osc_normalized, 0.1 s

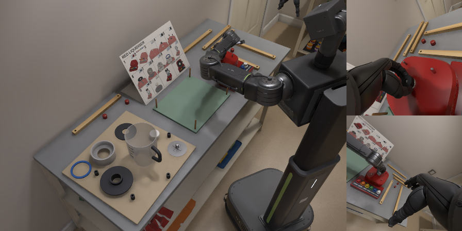R 449 -155 1286, 0 0 -100, 94 35 0, 81, tips 13 -10 103, 18 89 104, 3 90 105, -11 90 102, -24 88 86. L 642 67 962, 0 0 -100, -100 2 0, 24, tips 13 -22 104, 20 -60 105, 5 -58 105, -8 -34 54, -18 -33 49. Base. Camera -583 884 2051, 62 -26 -74, -40 -92 -1

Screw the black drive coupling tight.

[0.000, 0.000, 0.000, 0.000, 0.000, 0.000, -1.00, 0.000, 0.000, 0.000, 0.000, 0.000, 0.000, 0.000, 0.000, 0.000, 0.000, 0.000, 0.000, 0.000, 0.000, 0.000, -0.003, 0.003, -0.001, -0.001, 0.004, -0.276, 0.80, 0.000, 0.000, 0.000, 0.000, 0.006, -0.001, 0.002, 0.006, -0.002, 0.000, 0.000, -0.006, 0.000, 0.000, 0.000, 0.000, 0.000, 0.000]
